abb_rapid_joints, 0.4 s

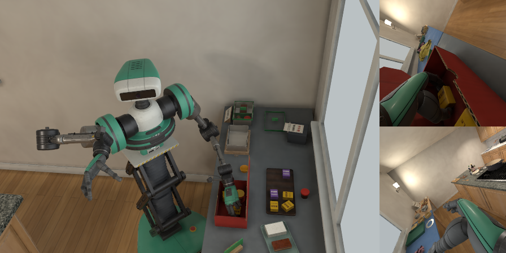R joints 5 115 27 118 54 -77 151, 494 -401 627, 95 3 -31, 5 -100 4, 96, tips 15 -12 123, 21 106 124, 4 106 125, -13 107 122, -28 104 102. L joints 8 28 -22 102 23 -50 -27, 507 183 24, 34 25 -91, -69 72 -7, 48, tips 14 -15 125, 24 -78 125, 7 -79 125, -10 -43 56, -22 -42 51. Torso joints 372. Base. Camera 1446 -565 1607, -67 38 -64, 56 82 -10
T_ROB_R: MoveAbsJ [4.8,115.2,27.1,118.3,53.9,-77.4,151.1], vmax, fine, tool0;
T_ROB_R: g_MoveTo 96.0;
T_ROB_R: Set_thumb [15.0,-12.0,123.1];
T_ROB_R: Set_index [21.1,105.7,124.2];
T_ROB_R: Set_middle [4.0,106.3,125.3];
T_ROB_R: Set_ring [-12.5,106.7,121.6];
T_ROB_R: Set_little [-28.2,104.4,102.2];
T_ROB_L: MoveAbsJ [7.8,27.6,-21.8,102.0,22.7,-50.3,-27.5], vmax, fine, tool0;
T_ROB_L: g_MoveTo 48.1;
T_ROB_L: Set_thumb [14.5,-15.5,124.6];
T_ROB_L: Set_index [23.9,-78.4,125.4];
T_ROB_L: Set_middle [6.5,-78.8,125.4];
T_ROB_L: Set_ring [-9.9,-43.1,55.9];
T_ROB_L: Set_little [-21.6,-41.7,50.9];
Set_torso [372.1];
Set_base [0.0,0.0,0.0];

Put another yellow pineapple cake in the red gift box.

T_ROB_L: MoveAbsJ [7.8,27.6,-21.8,102.1,22.7,-50.3,-27.4], vmax, fine, tool0;
T_ROB_L: g_MoveTo 55.8;
T_ROB_L: Set_thumb [14.5,-10.2,124.6];
T_ROB_L: Set_index [23.9,-83.0,125.4];
T_ROB_L: Set_middle [6.6,-83.4,125.5];
T_ROB_L: Set_ring [-10.0,-43.3,55.7];
T_ROB_L: Set_little [-21.0,-40.8,51.5];
Set_base [0.0,-0.1,0.0];
